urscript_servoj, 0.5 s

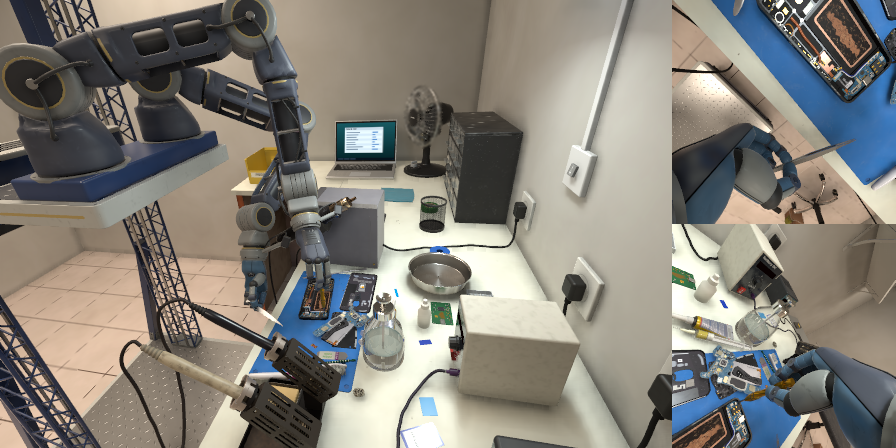R joints -33 73 -13 105 99 -32 -10, 644 -98 100, 1 -13 -99, 47 -88 12, 0, tips 17 34 103, 21 47 105, 5 44 105, -9 32 50. L joints 33 110 42 115 24 -30 40, 484 -117 24, 15 -94 -32, 10 -30 95, 0, tips 15 -31 90, 17 -43 92, 6 -37 58, -8 -34 51. Torso joints 722. Camera 813 -630 516, -21 87 -45, 98 20 -6
servoj([-0.5734, 1.2702, -0.2312, 1.8398, 1.7338, -0.5553, -0.1818]) # right
rq_move(255) # right
set_thumb([0.017, 0.034, 0.103]) # right
set_index([0.021, 0.047, 0.105]) # right
set_middle([0.005, 0.044, 0.105]) # right
set_ring([-0.009, 0.032, 0.050]) # right
servoj([0.5709, 1.9270, 0.7369, 2.0096, 0.4181, -0.5234, 0.7025]) # left
rq_move(255) # left
set_thumb([0.015, -0.031, 0.090]) # left
set_index([0.017, -0.043, 0.092]) # left
set_middle([0.006, -0.037, 0.058]) # left
set_ring([-0.008, -0.034, 0.051]) # left
set_torso([0.722])

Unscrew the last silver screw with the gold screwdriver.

servoj([-0.5729, 1.2781, -0.2307, 1.8339, 1.7328, -0.5551, -0.1787]) # right
set_thumb([0.014, 0.044, 0.099]) # right
set_index([0.019, 0.039, 0.102]) # right
set_middle([0.005, 0.039, 0.102]) # right
set_thumb([0.015, -0.033, 0.089]) # left
set_index([0.016, -0.041, 0.091]) # left
